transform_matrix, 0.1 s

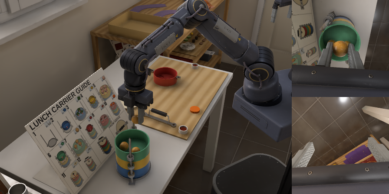R 403 -305 279, 0 0 -100, 0 100 0, 110. L 94 721 221, 0 0 -100, -88 -48 0, 29. Base. Camera -680 1099 918, 72 -39 -58, -48 -88 -1
right matrix: -1.000 0.000 -0.002 0.403 0.000 1.000 0.000 -0.305 0.002 0.000 -1.000 0.279; gripper: 0.110
left matrix: 0.481 -0.877 0.001 0.094 -0.877 -0.481 0.004 0.721 -0.003 -0.003 -1.000 0.221; gripper: 0.029
base: 0.000 0.000 0.000

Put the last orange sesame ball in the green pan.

left matrix: 0.482 -0.876 0.001 0.093 -0.876 -0.482 0.005 0.721 -0.004 -0.004 -1.000 0.177; gripper: 0.026
